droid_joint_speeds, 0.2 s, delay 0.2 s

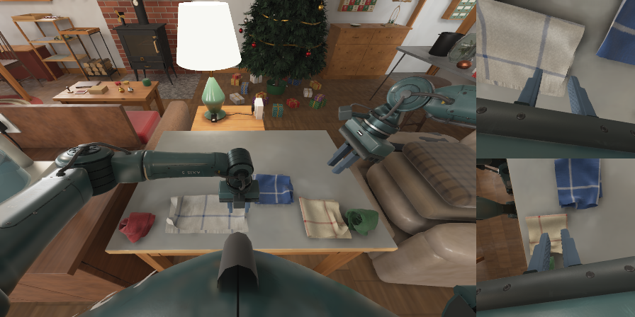R joints 112 65 -117 105 -65 71 -61, 431 -264 970, -3 34 -94, 100 9 0, 18. L joints 70 15 -94 95 -110 83 83, 395 -2 806, 0 0 -100, 1 -100 0, 40. Torso joints 389. Base. Head 0 45. Camera 111 0 1319, 71 0 -71, 0 -100 0

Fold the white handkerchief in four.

[0.00, 0.00, 0.00, 0.00, 0.00, 0.00, 0.01, 0.84, -0.08, -0.06, -0.07, -0.11, -0.08, -0.06, -0.01, 0.61, 0.000, 0.000, 0.000, 0.00, 0.00, 0.00]
